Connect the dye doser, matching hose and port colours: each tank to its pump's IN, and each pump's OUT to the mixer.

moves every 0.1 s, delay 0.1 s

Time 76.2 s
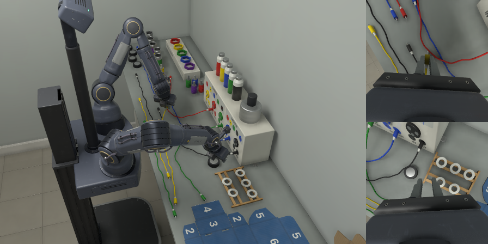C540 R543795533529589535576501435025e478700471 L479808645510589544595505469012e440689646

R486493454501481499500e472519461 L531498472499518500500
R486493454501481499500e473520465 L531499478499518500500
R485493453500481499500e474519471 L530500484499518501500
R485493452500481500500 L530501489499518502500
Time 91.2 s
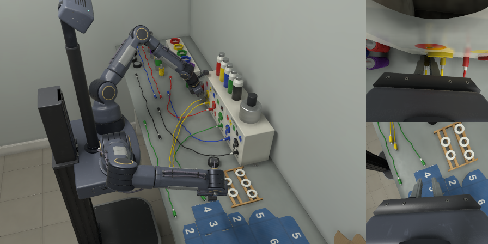C540 R528787480500588547600500502025e452717442 L530813672544589513528500404021e443711669

hold
hold
L499500500501499497500
L498500500502499494500
L497499500502500492500e502490490
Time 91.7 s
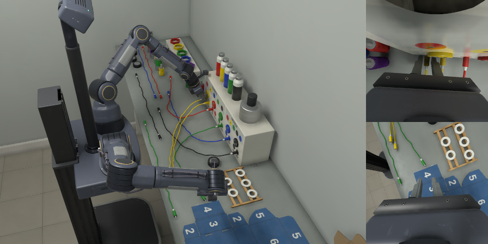C540 R528787480500588547600500502025e452717442 L530813672545588514528500404023e443711669

L497499500502500491500
L497499500502500492500e505491489
L498499499501500495500e502497496
L498500501501500497500
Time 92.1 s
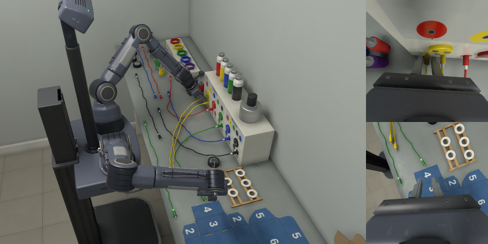C540 R528787479500588547600500502025e452717442 L529813672556582516528500404023e445706663

hold
hold
L499499500500500500478
hold
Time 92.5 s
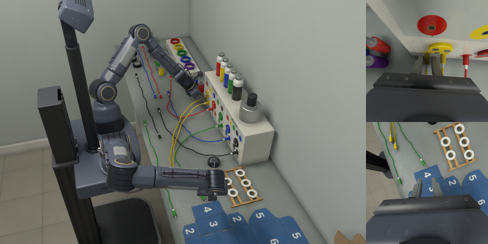C540 R528787480500588547600500502025e452717442 L529813672558580517528500404023e444706664

hold
hold
hold
hold
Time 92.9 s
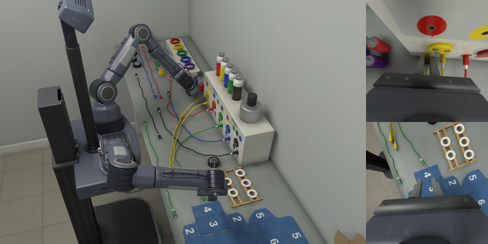C540 R528787480500588547600500502025e452717442 L529813672557580517528500404012e444706664

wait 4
L498500500499500503500e506495490
L498499500498500505500e510493485
L499498500499500505500
L500497500499500505500
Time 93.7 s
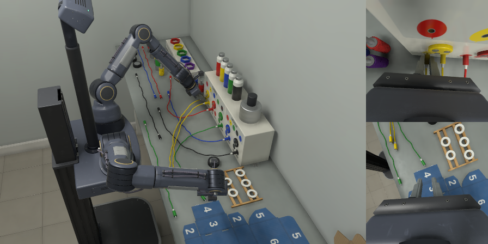C540 R528787480500588547600500502025e452717442 L529813672554582516528500404012e446705661

L503497501
L508498502500500499500
L513498504501500496500
L518498505
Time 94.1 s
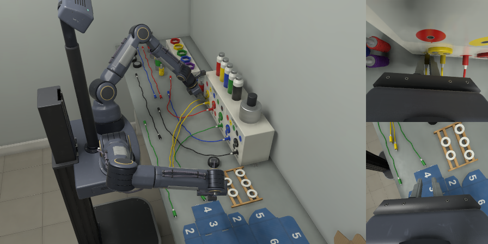C540 R527787480500588547600499502025e452717442 L529813672550585515529500404012e445707664

L519498506
hold
hold
hold
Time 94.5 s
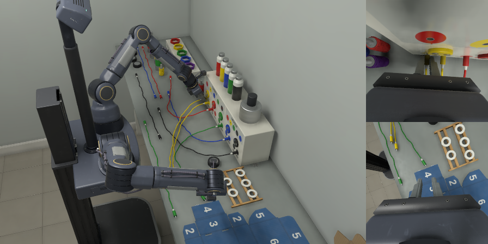C540 R527787479500588547600499502025e452717442 L529813672549586515529501404012e446708665

hold
L516496505
L509496503500500496500
L500496500500500498500
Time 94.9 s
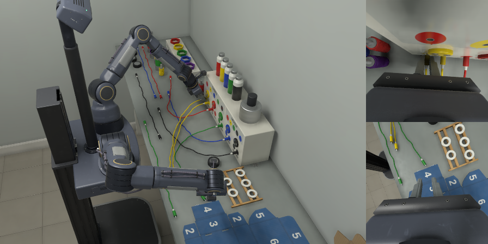C540 R527787479500588547600499502025e452717442 L529813672549586515529501404012e446708665

L498496499
L498496499
L499496499500501499500
hold
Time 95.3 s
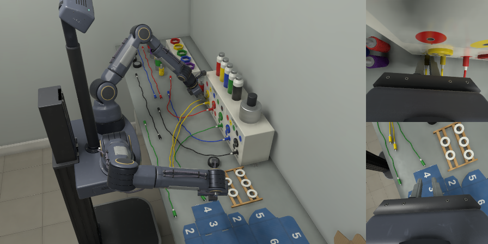C540 R528787480500588547600500501025e452717442 L529813672549586515529500404012e445706664

hold
L499496499500500501500
L499497499499500504500
L499497500498500505500
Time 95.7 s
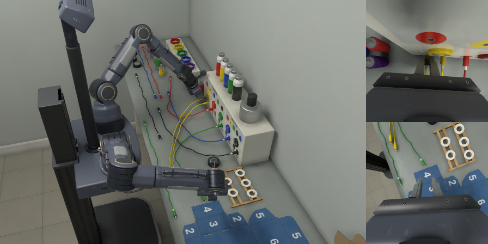C540 R528787480500588547600500502025e452717442 L529813672548586515529500404012e445707664

L500498500498500504500
L504498501500500501500
L509498503501500498500
L514498504501501496500
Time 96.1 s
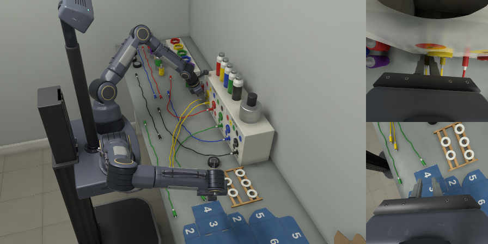C540 R527787480500588547600500502025e452717442 L529813672543590513529500404012e444710667

L518498506
L518498506501500495500
hold
hold
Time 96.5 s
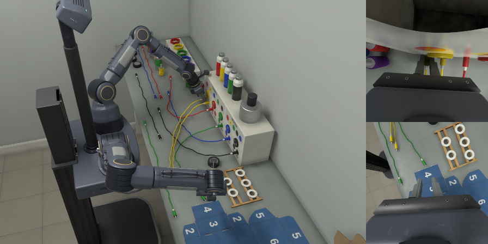C540 R527787479500588547600499502025e452717442 L530813672542590513529500404013e445711667

L516497505
hold
L515497504
L506497502500501497500
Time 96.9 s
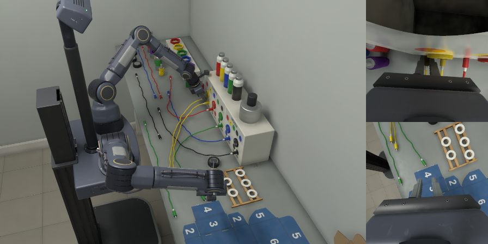C540 R527787479500588547600499502025e452717442 L530813672542590513529500404013e445711667

L498497500500501499500
L496497499
hold
hold
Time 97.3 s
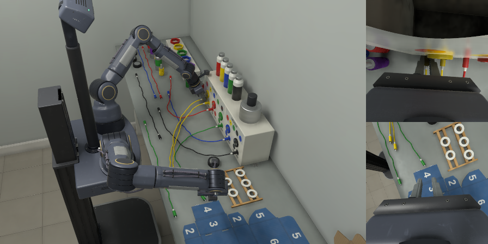C540 R528787480500588547600500501025e452717442 L530813672543590513528500404013e445710667

L491498497
L486499495
L482499494
L479499493
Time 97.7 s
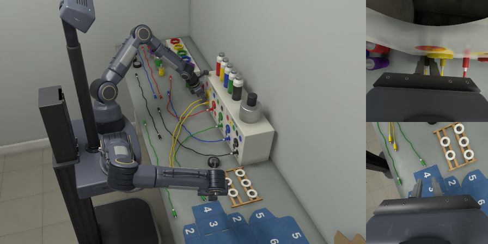C540 R528787480500588547600500501025e452717442 L530813672545588513528500404013e444709666

L480499494499500503500
hold
hold
hold
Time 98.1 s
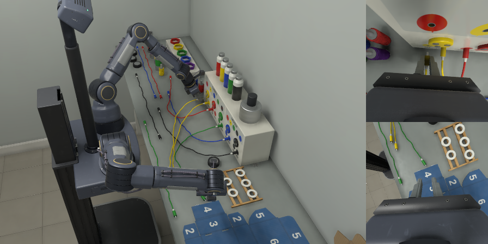C540 R527787479500588547600499502025e452717442 L524813670543589513528500404012e442707666

hold
hold
L503500502
L509500503501500499500
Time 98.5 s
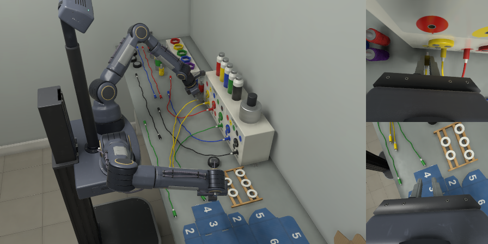C540 R528787480500588547600500502025e452717442 L525813671543589513528500404012e443707666

L511500504501500498500
L511500503
L511499504500500498500
L513499504
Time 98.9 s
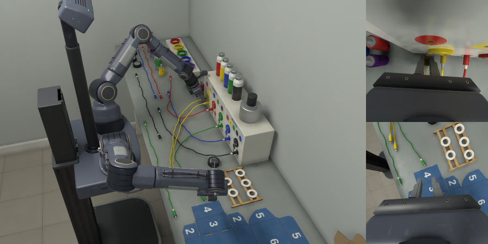C540 R527787480500588547600500502025e452717442 L529813672544589514528501404013e445709666

L517499505501500497500
L520499506501500495500
L520499507501500495500
hold
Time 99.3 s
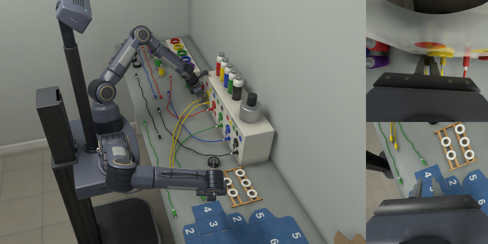C540 R527787479500588547600499502025e452717442 L530813672544589513529500404013e445711667

hold
hold
hold
L517499505
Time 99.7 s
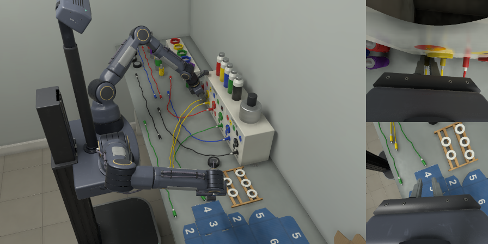C540 R527787479500588547600499502025e452717442 L530813672543589513529500404013e446711667

L509500503500500497500
L500500500500500499500
L498500499
hold
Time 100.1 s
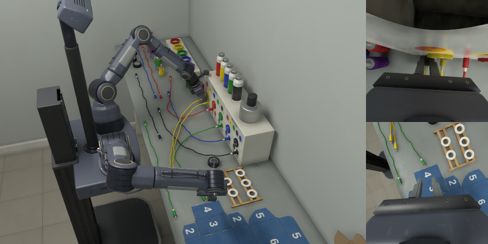C540 R527787479500588547600500501025e452717442 L530813672544589513529500404013e445710666

hold
hold
L500498500499500502500
L500496500499500503500
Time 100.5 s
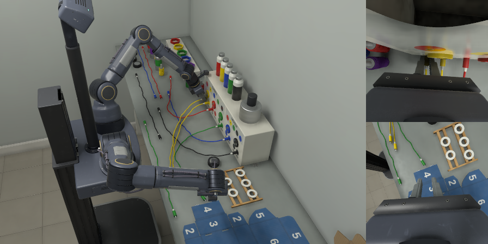C540 R528787480500588547600500502025e452717442 L530813672544589514529501404013e445709666

L503496501
L507496502500501498500
L512496503
L515496505501500496500
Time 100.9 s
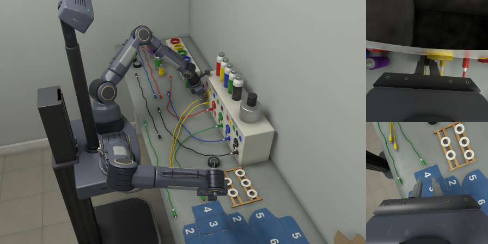C540 R527787480500588547600499502025e452717442 L530813672540591512528500404013e445711667

L516496505
hold
hold
L513496504
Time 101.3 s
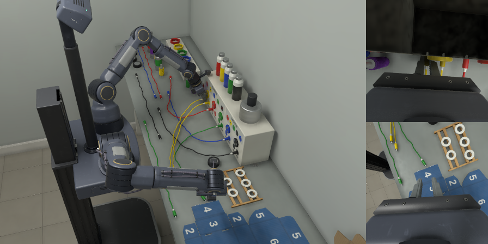C540 R527787479500588547600499502025e452717442 L530813672540591512529501404013e446712667

L505496502500500497500
L497496499500500498500e494496502
L496496499e494496501
L496496498
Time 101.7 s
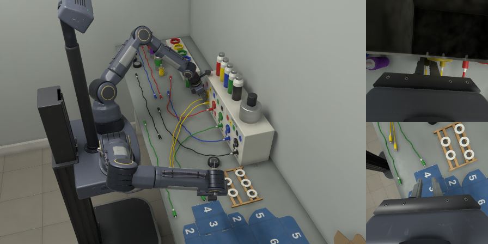C540 R528787480500588547600500501025e452717442 L530813672540591512529500404013e445711668

hold
hold
L497496498500501500512
hold
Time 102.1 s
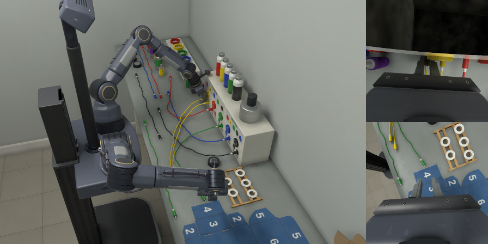C540 R528787480500588547600500501025e452717442 L530813672540591512529500404013e445711668

L496496499
hold
L498499500
L492491498500501500500
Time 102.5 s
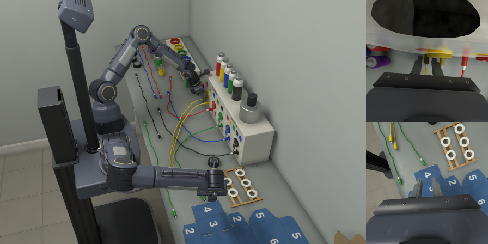C540 R527787479500588547600500502025e452717442 L529812672540591512528500404025e444710668

L485481496500503500500
L482477495500509499500
L482480495500515499497
L481485497500518499500
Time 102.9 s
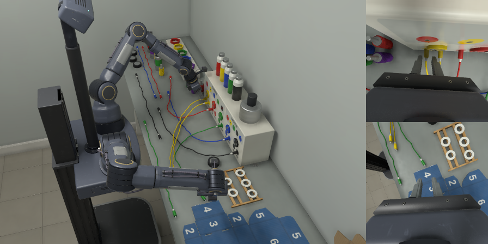C540 R528787479500588547600500502025e452717442 L525806670541590510522500403025e438705668

L479489501500519500500
L475494504499519500500
L471497507499519499500
L469500509499520499500
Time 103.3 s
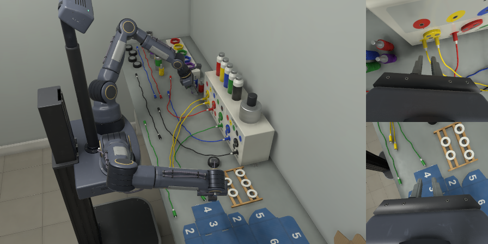C540 R528787480500588547600500502025e452717442 L515801670543590496492500400022e421706676

L469502509500519500500
L468503510500519500500
L468503511500520499500e467519516
L467504512499520499500
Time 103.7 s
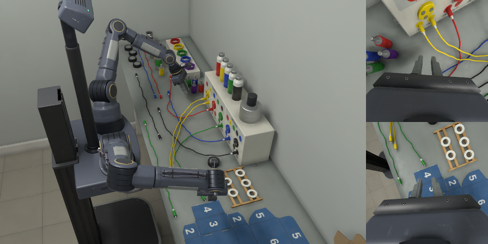C540 R528787480500588547600500502025e452717442 L503802674541590486468500405022e411710681

L467505512499519499500
L467506512500519500500
L467506512500519500500
L466506513500519499500
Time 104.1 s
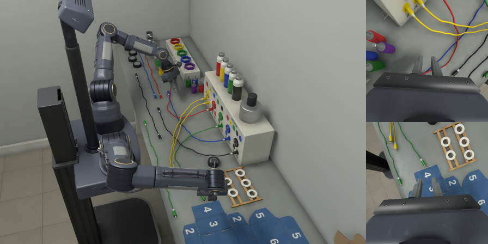C540 R527787480500588547600500502025e452717442 L489804679537589474443499418022e397718686

L466506513500519499500
L466506512500519500500
L467507512499519500500
L468507512499519500500
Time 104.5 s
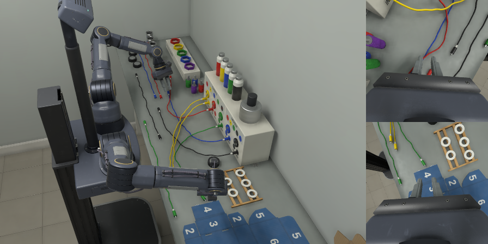C540 R527787480500588547600500502025e452717442 L475806684529589464422500437022e388724688

L467508512500519500500e487515503
L469509511500519499500
L473510510500517499500
L481511507500513500500
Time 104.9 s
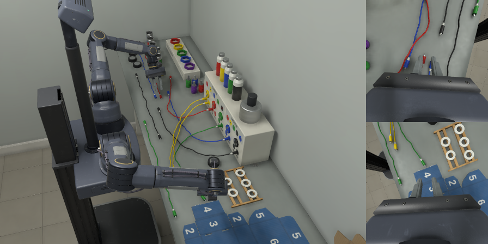C540 R528787480500588547600500502025e452717442 L462810689518588457408500461022e382730689

L489510503500509501500
hold
L499501500500501500500
hold
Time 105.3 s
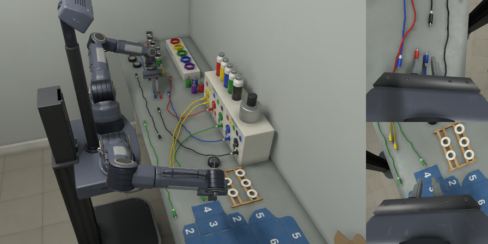C540 R528787480500588547600500502025e452717442 L457814691512588454403500474022e382733690

hold
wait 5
L500510499500499500500
L500520498500498500500
L500523498
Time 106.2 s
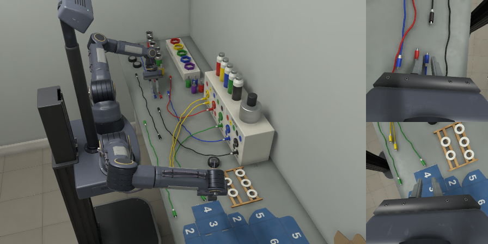C540 R528787480500588547600500502025e452717442 L457817691512588455404500473022e383734690

L500518499
L499510500
hold
hold
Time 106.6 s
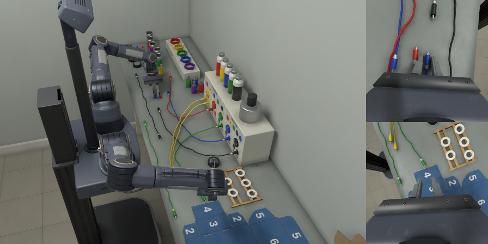C540 R528787480500588547600500502025e452717442 L457823690513588455404500473022e384738691

L499500500501500500479
hold
hold
hold
hold
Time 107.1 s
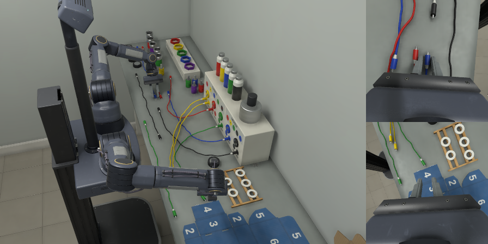C540 R528787480500588547600500502025e452717442 L457823690512589455404500473018e384738691

hold
hold
hold
L502490492500496499500
L505480482500493500500
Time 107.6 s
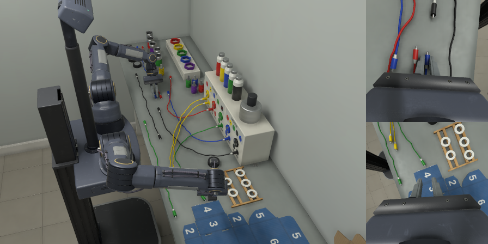C540 R528787480500588547600500502025e452717442 L457823690513589455404500472012e383737691

L509476469499489500500e492477492
L513477457498486500500e493476491
L514481451498486501500e499476492
L515485448498486502500e507477493
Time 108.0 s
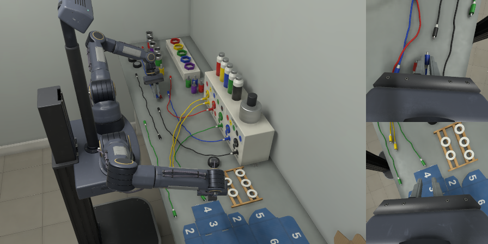C540 R528787480500588547600500502025e452717442 L461815678519588457409500458012e381729688

L516489446497485503500e514476493
L515491447496485504500e519477493
L515493447496485505500e526478494
L514494447497485506500e533478493
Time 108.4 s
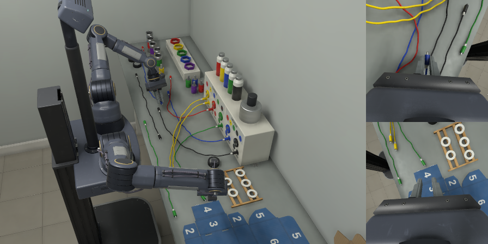C540 R528787480500588547600500502025e452717442 L468810656524588459420494440012e386719685

L514495446498485507500e542475489
L514497447499486509500
L513498448500486510500
L513498450502486510500
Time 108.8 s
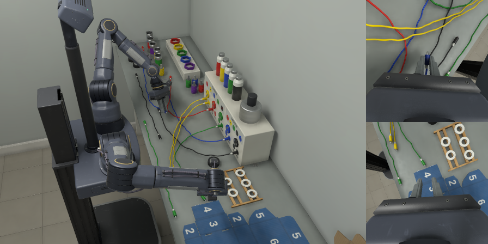C540 R528787480500588547600500502025e452717442 L475808633524589461436484425012e404708681

L514498453505487509500e556479468
L514499457507488509500e553484465
L515499459508488508500e552486459
L518499459510488506500e551487452
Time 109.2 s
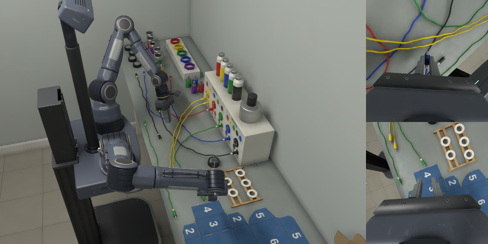C540 R528787480500588547600500502025e452717442 L481808614517594471454482413012e428699668

L522499459512487503500e548490448
L526500461512486500500
L531500464510485497500
L536500468508484494500
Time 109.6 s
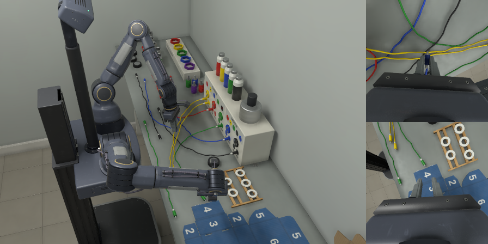C540 R528787479500588547600500502025e452717442 L491808596515598490473495404012e448695646

L541501476506484491500
L546502486503484490500
L550503497501484489500e518512478
L553503507499484488500
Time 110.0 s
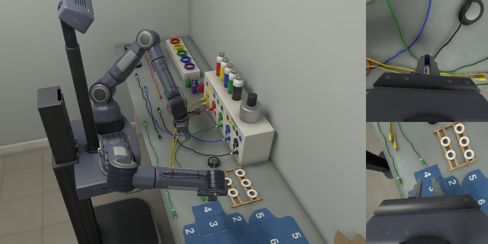C540 R528787479500588547600500502025e452717442 L509809586526596504496506400012e460697627

L552504514497486487500
L553504517497487487500
L548504516498488490500
L539503513499490494500
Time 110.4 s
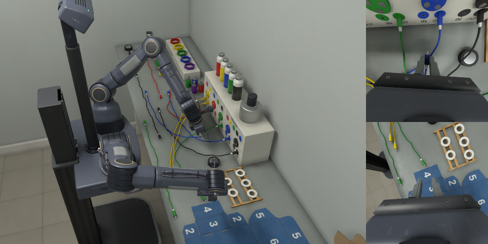C540 R528787480500588547600500502025e452717442 L532811590541591510518502402012e466703622

L528502511499493497500
L517500508
L510499505
L504499502500500500500
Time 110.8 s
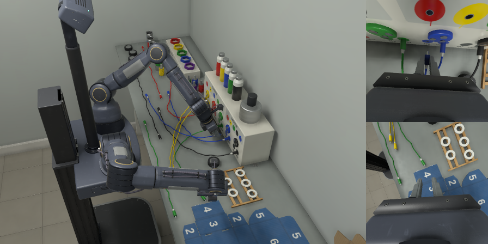C540 R528787479500588547600500502025e452717442 L545812595545589513528500404012e471708621

hold
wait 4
L498499501
hold
hold
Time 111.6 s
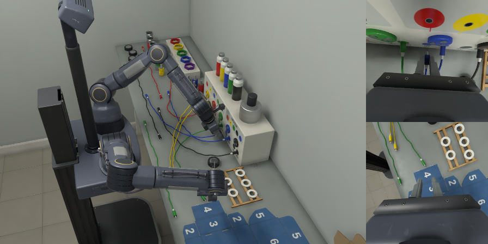C540 R528787479500588547600500502025e452717442 L546812595545589513528500404012e471709621

L499499501
hold
L502499502
L507499504
L511499506
L511499505
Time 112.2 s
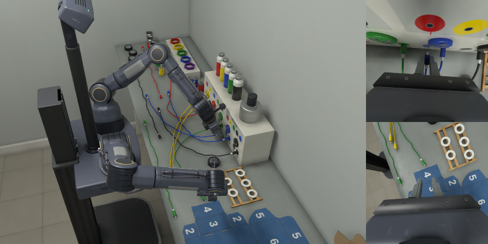C540 R528787479500588547600500502025e452717442 L548812596544589513528500404012e472711622

L511499504500500499500
L511498504501499498500
L514498505501499497500
L518498507501500496500e505509502
